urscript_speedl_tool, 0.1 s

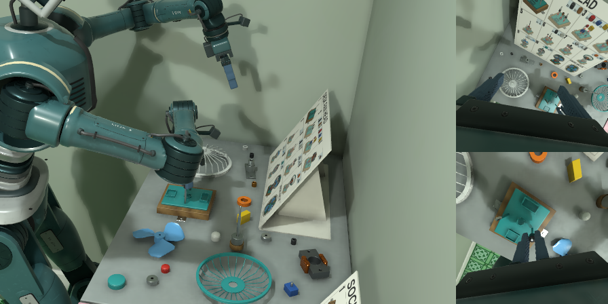R -49 790 1319, 8 100 5, 60 -1 -80, 12. L 51 557 1528, 36 93 5, 13 1 -99, 110. Base. Camera 882, 4 46 89, 100 -8 0

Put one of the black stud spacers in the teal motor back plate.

speedl(in_tool([-0.008, -0.001, 0.114, 0.00, 0.00, 0.00]), a=5) # right
rq_move(255) # right
speedl(in_tool([0.000, 0.000, 0.000, 0.00, 0.00, 0.00]), a=5) # left
rq_move(0) # left
set_base([0.000, 0.000, 0.00])
